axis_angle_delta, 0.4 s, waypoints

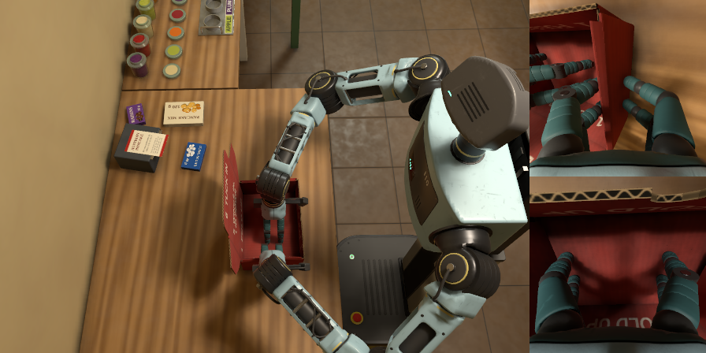R 448 -31 874, 1 0 -100, -1 100 0, 112, tips 19 -66 131, 19 67 131, -19 66 131, -19 -66 131. L 453 108 902, 2 -41 -91, -2 91 -41, 18, tips 18 15 129, 19 -19 130, -19 -18 130, -19 14 128. Base. Camera 439 514 2184, 2 -46 -89, -100 0 -3

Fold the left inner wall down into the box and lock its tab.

right position: 0.0 -0.1 -1.3; rotation: 0.76 0.56 -0.33 0.8; gripper: 10.2; thumb: 0.0 0.5 0.2; index: 0.0 -0.8 0.3; middle: 0.0 -0.6 0.2; ring: 0.0 0.6 0.2
left position: 0.2 0.2 -0.4; rotation: 1.00 0.06 0.01 7.8; gripper: 0.0; thumb: 0.0 -0.5 -0.2; index: 0.0 1.8 -0.7; middle: 0.0 1.8 -0.7; ring: 0.0 -1.0 -0.4
base: 0.0 0.0 0.0
